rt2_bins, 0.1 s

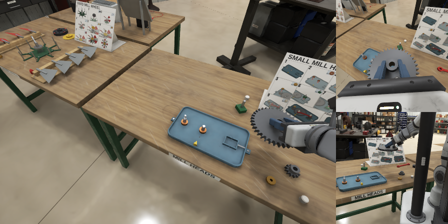R 391 356 278, 31 76 -57, 93 -38 0, 32. Base. Head 65 49. Camera -43 222 669, 28 60 -75, 91 -42 0

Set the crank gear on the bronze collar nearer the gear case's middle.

0 128 128 128 128 128 128 253 128 128 128 128 128
